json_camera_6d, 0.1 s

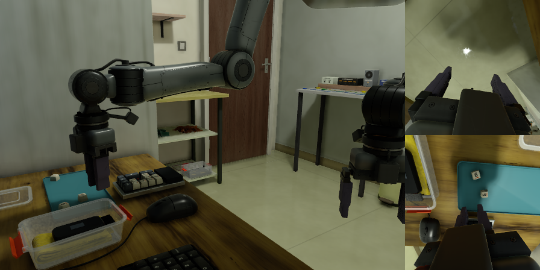R -229 103 659, 1 97 25, -73 -16 66, 24. L 332 150 580, 1 97 24, -97 -5 23, 94. Base. Camera 308, -1 -97 -24
{"right": {"position": [-0.229, 0.103, 0.659], "rotation": [-0.679, 0.189, -0.709, -0.734, -0.157, 0.661], "gripper": 0.024}, "left": {"position": [0.332, 0.150, 0.580], "rotation": [-0.233, 0.235, -0.944, -0.972, -0.049, 0.228], "gripper": 0.094}, "base": [0.000, 0.000, 0.000]}

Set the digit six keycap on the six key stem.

{"right": {"position": [-0.273, 0.110, 0.634], "rotation": [-0.613, 0.196, -0.766, -0.790, -0.135, 0.598], "gripper": 0.024}, "left": {"position": [0.332, 0.151, 0.580], "rotation": [-0.233, 0.236, -0.943, -0.972, -0.049, 0.228], "gripper": 0.094}, "base": [0.000, 0.000, 0.000]}
